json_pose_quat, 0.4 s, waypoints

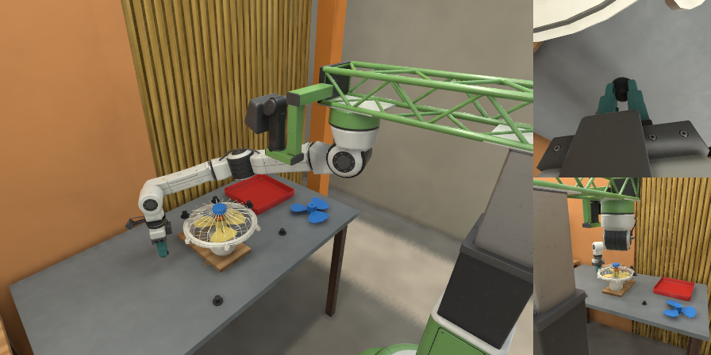R 799 424 94, -1 0 -100, -89 45 1, 19. Base. Camera -92 765 873, 62 -62 -48, -71 -71 -1
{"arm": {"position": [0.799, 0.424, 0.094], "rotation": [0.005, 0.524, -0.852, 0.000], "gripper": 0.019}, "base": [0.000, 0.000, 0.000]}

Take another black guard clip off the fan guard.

{"arm": {"position": [0.812, 0.432, 0.032], "rotation": [0.000, 0.457, -0.890, 0.000], "gripper": 0.000}}
